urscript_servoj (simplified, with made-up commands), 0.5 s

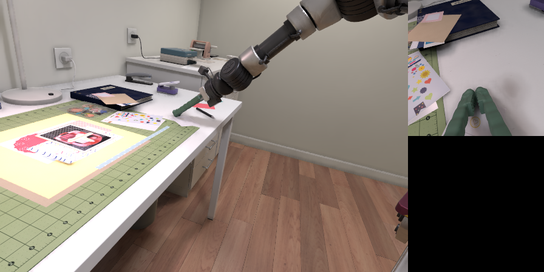R joints 108 74 33 78 5 -11 -47, 111 -788 769, 27 -71 -65, -93 -36 1, 0. Torso joints 174. Camera 566 -112 1036, -61 -69 -39, -78 61 13
servoj([1.8896, 1.2897, 0.5712, 1.3694, 0.0905, -0.1890, -0.8140])
rq_move(255)
set_torso([0.174])

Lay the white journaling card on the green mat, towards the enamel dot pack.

servoj([2.2056, 1.4266, 0.8792, 1.3969, -0.2623, 0.1503, -1.0782])
